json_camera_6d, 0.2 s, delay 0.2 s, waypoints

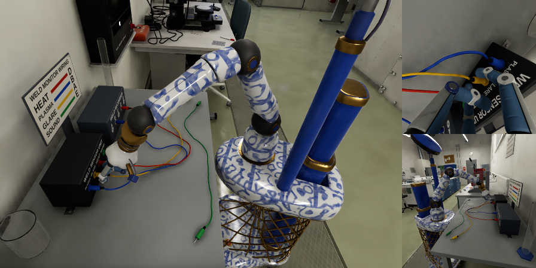R -285 129 733, -53 65 54, -85 -38 -37, 33, tips 0 28 102, 20 11 146, -20 11 147. Base. Camera 650, 7 -76 -65
{"arm": {"position": [-0.285, 0.129, 0.733], "rotation": [0.039, 0.656, -0.754, -0.848, -0.377, -0.371], "gripper": 0.033, "thumb": [0.000, 0.028, 0.102], "index": [0.020, 0.011, 0.146], "middle": [-0.020, 0.011, 0.147]}, "base": [0.000, 0.000, 0.000]}

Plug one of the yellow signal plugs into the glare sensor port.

{"arm": {"position": [-0.286, 0.129, 0.733], "rotation": [0.039, 0.656, -0.754, -0.855, -0.369, -0.365], "gripper": 0.023, "thumb": [0.000, 0.028, 0.101], "index": [0.012, 0.007, 0.147], "middle": [-0.011, 0.007, 0.147]}, "base": [0.000, 0.000, 0.000]}
